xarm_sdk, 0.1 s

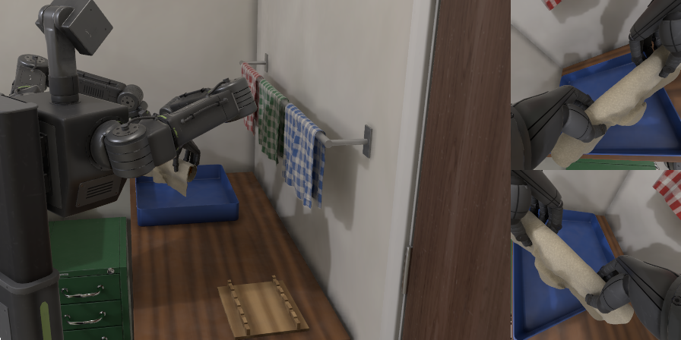R 473 93 168, -26 13 -96, 96 5 -26, 11, tips 13 28 103, 18 52 105, 3 52 104, -10 50 103, -23 52 92. L 483 223 170, -27 -10 -96, -95 19 25, 14, tips 13 -27 104, 18 -56 105, 3 -53 105, -11 -50 102, -23 -53 92. Base. Camera -695 -1232 781, 71 62 -33, 66 -75 2
right.set_servo_cartesian([473.3, 92.8, 168.1, -164.9, -8.2, 91.0])
right.set_gripper_position(119)
right.move_thumb(12.9, 28.0, 103.3)
right.move_index(17.9, 51.6, 104.9)
right.move_middle(3.5, 52.2, 103.8)
right.move_ring(-10.3, 49.8, 102.7)
right.move_little(-23.4, 51.6, 92.3)
left.set_servo_cartesian([482.6, 223.1, 170.1, 165.4, -8.5, -99.1])
left.set_gripper_position(152)
left.move_thumb(12.9, -27.4, 104.0)
left.move_index(18.0, -55.6, 105.1)
left.move_middle(2.9, -53.3, 104.6)
left.move_ring(-10.5, -49.6, 102.3)
left.move_little(-23.2, -52.7, 92.3)
base.move(0.0, 0.0, 0.0)

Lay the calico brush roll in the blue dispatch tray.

right.set_servo_cartesian([473.4, 92.5, 168.2, -164.9, -8.2, 91.0])
right.set_gripper_position(5)
right.move_thumb(13.8, 35.9, 100.9)
right.move_index(17.7, 47.2, 103.7)
right.move_middle(3.5, 52.0, 103.7)
right.move_ring(-10.3, 48.9, 102.4)
right.move_little(-23.2, 50.4, 92.0)
left.set_servo_cartesian([482.7, 222.8, 170.3, 165.4, -8.5, -99.1])
left.set_gripper_position(3)
left.move_thumb(14.1, -38.0, 100.9)
left.move_index(17.7, -49.0, 103.4)
left.move_middle(3.0, -52.9, 103.7)
left.move_ring(-10.5, -49.5, 102.3)
left.move_little(-23.1, -52.2, 92.0)
base.move(5.1, -2.5, 1.4)
